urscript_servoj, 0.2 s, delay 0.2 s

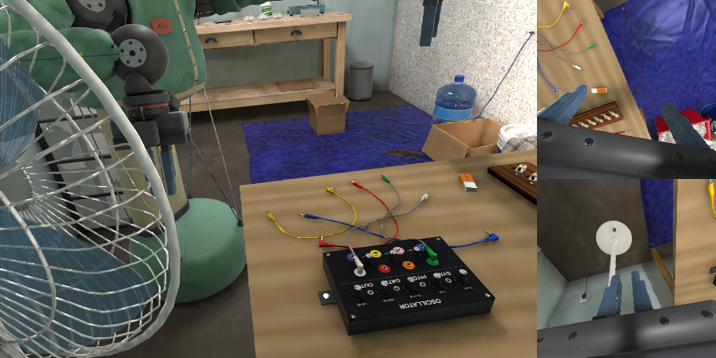R joints 27 86 -32 128 69 -89 97, 571 -538 132, 15 -21 -97, 84 55 1, 16. L joints 96 18 -86 76 93 -97 57, 899 -23 296, 0 0 -100, 0 100 0, 110. Torso joints 564. Camera 969 -866 409, -44 75 -50, 88 47 -7
servoj([0.4761, 1.5034, -0.5595, 2.2282, 1.2107, -1.5578, 1.6935]) # right
rq_move(218) # right
servoj([1.6690, 0.3229, -1.4974, 1.3190, 1.6300, -1.6902, 1.0035]) # left
rq_move(0) # left
set_torso([0.564])

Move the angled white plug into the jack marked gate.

servoj([0.5701, 1.4262, -0.6129, 2.2148, 1.1851, -1.6328, 1.6710]) # right
servoj([1.6692, 0.3235, -1.4973, 1.3199, 1.6302, -1.6903, 1.0042]) # left
